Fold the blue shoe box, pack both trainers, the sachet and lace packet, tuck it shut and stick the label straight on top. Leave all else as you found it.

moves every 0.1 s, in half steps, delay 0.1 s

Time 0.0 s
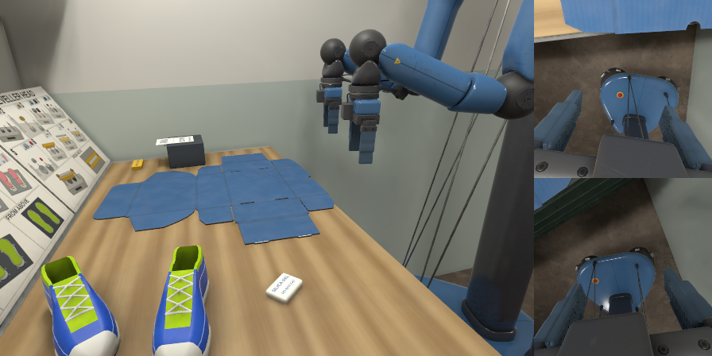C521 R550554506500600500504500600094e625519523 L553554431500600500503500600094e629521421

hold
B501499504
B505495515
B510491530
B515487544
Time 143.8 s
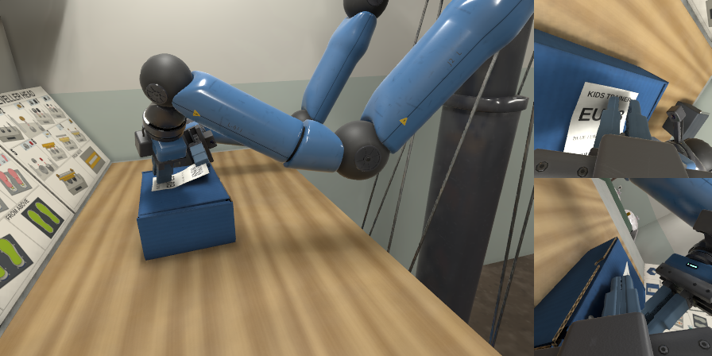C521 R465549411531516406478405476000e526545479 L445553404469582548455443568012e537535379

hold
hold
R498498501500500503500
R498494501498500504500
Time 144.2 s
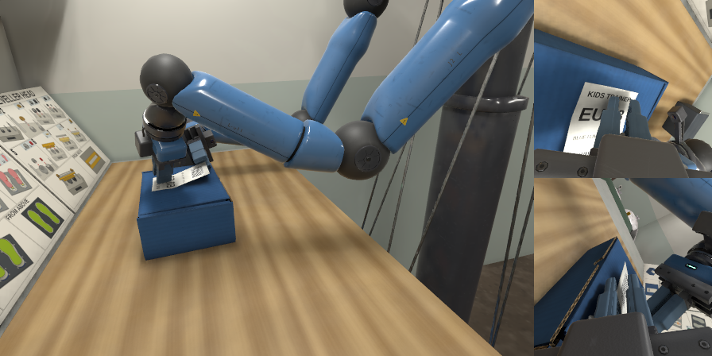C521 R465549411530516406479405476013e526545479 L445553404469582549455443568012e537535379

R498494501498498504500
R501496502498498504500 L503504500
R515496506 L510488502
R533494512 L521474506
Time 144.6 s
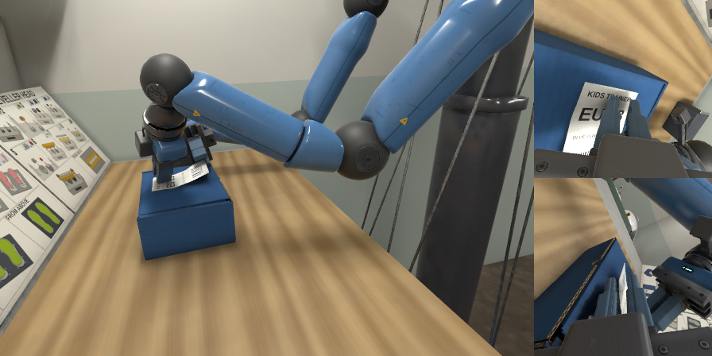C521 R465548412531516406482404477013e527546479 L445552404469582548454443568013e537535379

R544490521 L536480512
R548484533 L544500515
R543470555502500496500 L532518510
R532462570502502493500 L514526504
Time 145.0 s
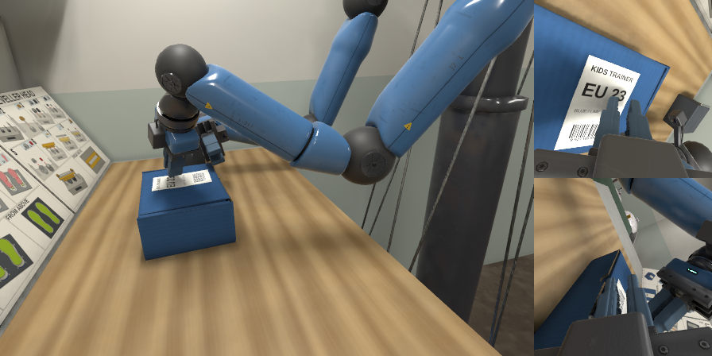C521 R475545418531516406482404477013e536550483 L453551407469582548454443568013e542539380

R517474548 L504518502
L501506502
R498500501 L508490504
L519474507
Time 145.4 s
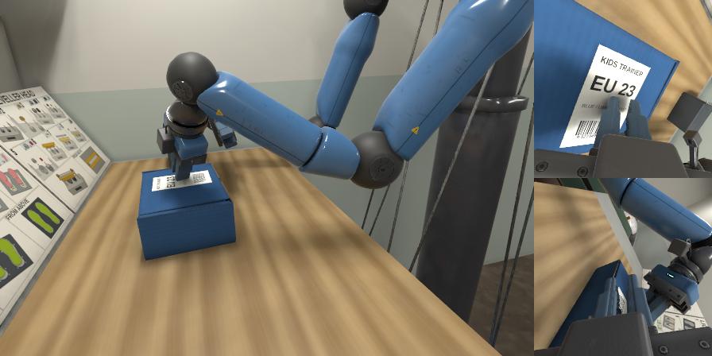C521 R478540426530516406479405477013e538551484 L454552407469582548454443568013e543540380

L534480513
L544500515
L533518512
L514526504
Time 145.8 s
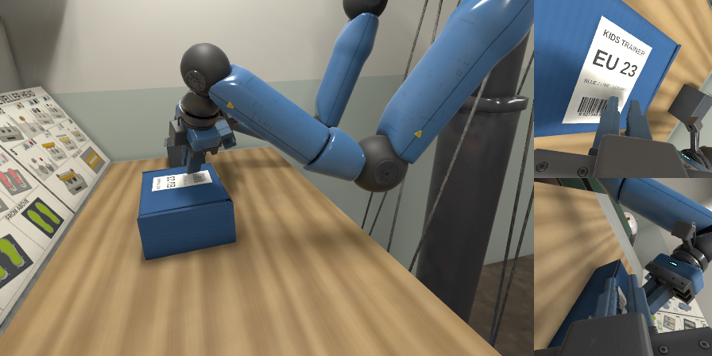C521 R478540426530516406479405477013e538551484 L461550409469582548454443568013e549543381

L501518502
L500506500500500500500
L500482500
L500458500
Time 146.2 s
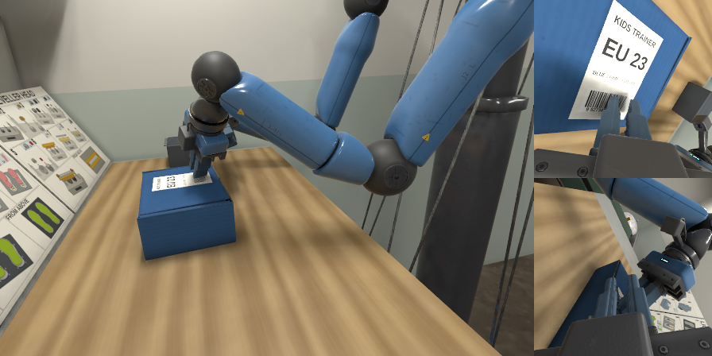C521 R478540426530516406479405477013e538551484 L462552410469582548454443568013e549543381

L497462500
L500486500
hold
hold
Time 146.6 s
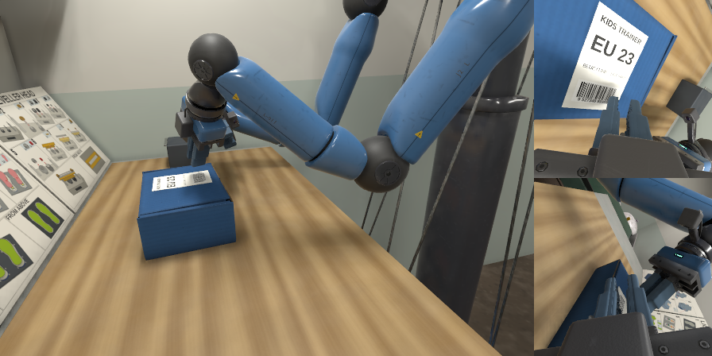C521 R478540426530516406479405477013e538551484 L462546410469582548454443568013e547542381

R490482535500500500540 L523482478501500502540
R477466569499504498540 L548464455503498503540
R473460580494512499540 L557456447503496510540
R476460580490516501540 L557456447507494518540
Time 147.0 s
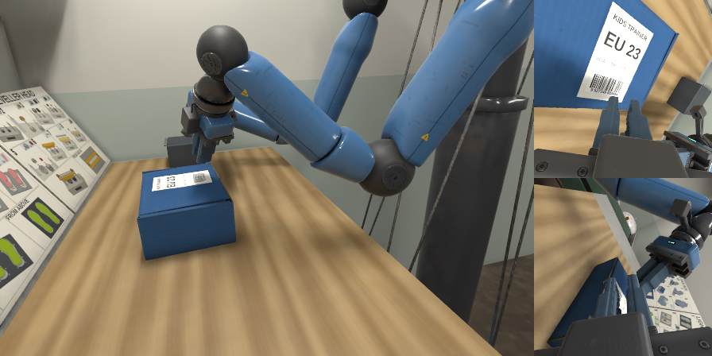C521 R474536436528515405478405478013e535550488 L469541403467581549455441567013e552545378

R476460580490518501540 L557458447509492521540
R474460579490518501540 L556458448509492521540
R474460579490518501540 L555458447511492519537
R475462573492516499500 L555458447511492519500
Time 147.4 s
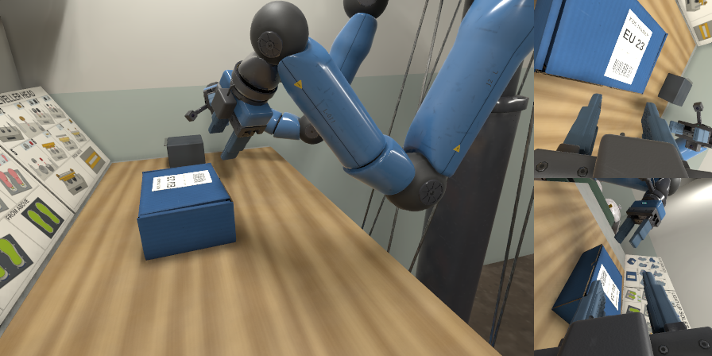C521 R468526456512507401476403490069e534549494 L483531390450569552462429559072e563550373

R485476544494508499500 L553458448511494519500
R496492514497502500500 L551460452511496517500
L533476470508498509500
hold
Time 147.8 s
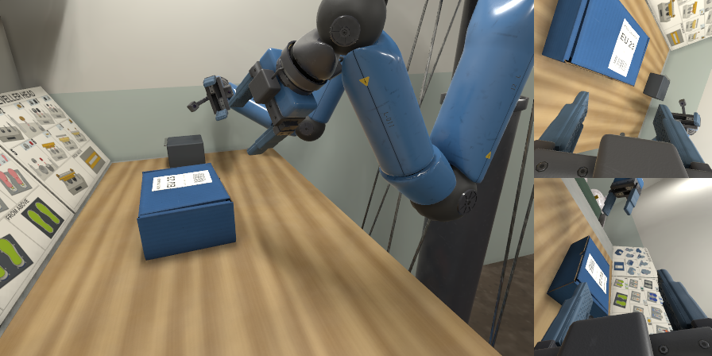C521 R466523462509504400475403494080e532548497 L493523381441559554468421552080e571552370

L500498500
hold
hold
hold
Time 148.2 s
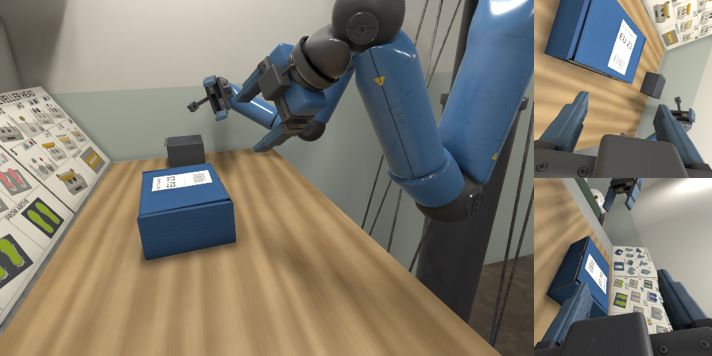C521 R466523462509504400475403494080e532548497 L493523381441559555469421552080e571552370

hold
hold
hold
hold
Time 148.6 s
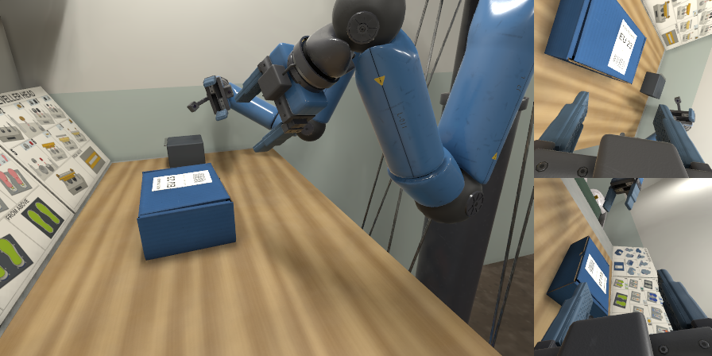C521 R466523461509504400475403494080e533548497 L493523380441559555469420552080e571552370

L500500500
hold
hold
hold
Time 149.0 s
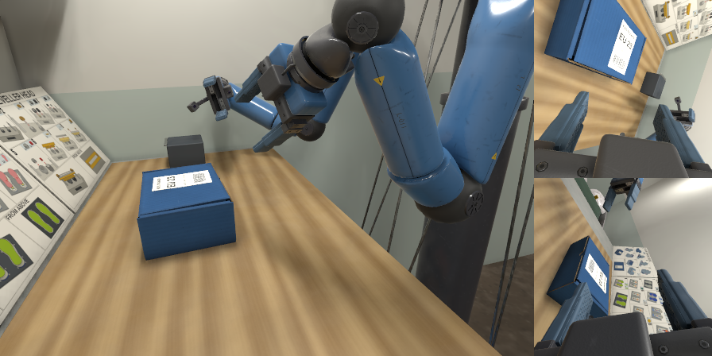C521 R466523462509504400475403494080e532548497 L493523380441559555469420552080e571552370

hold
hold
hold
hold
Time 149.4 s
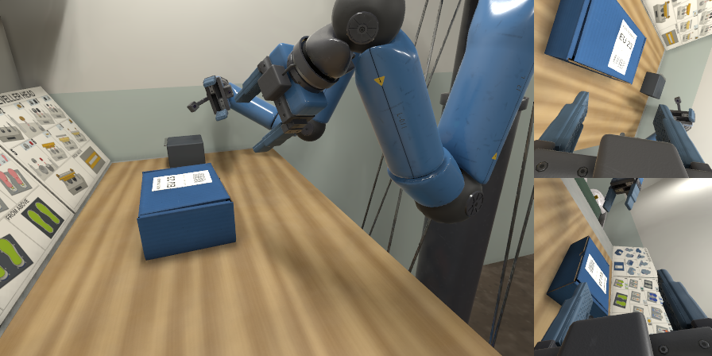C521 R466523462509504400475403494080e532548497 L493523380441559555469420552080e571552370

done
